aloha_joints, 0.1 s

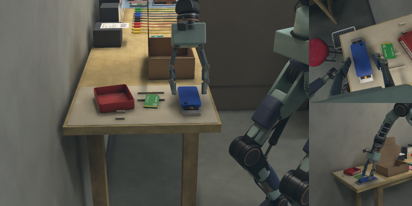R joints -21 40 -42 109 66 55 59, 544 6 45, 20 36 -91, 87 -50 0, 74. Torso joints 290. Camera 1170 873 524, -45 -77 -44, -86 51 -1
[-0.370, 0.693, -0.739, 1.901, 1.158, 0.962, 1.035, 0.54, 0.290]

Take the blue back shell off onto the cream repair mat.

[-0.363, 0.703, -0.729, 1.906, 1.175, 0.950, 1.016, 0.54, 0.291]
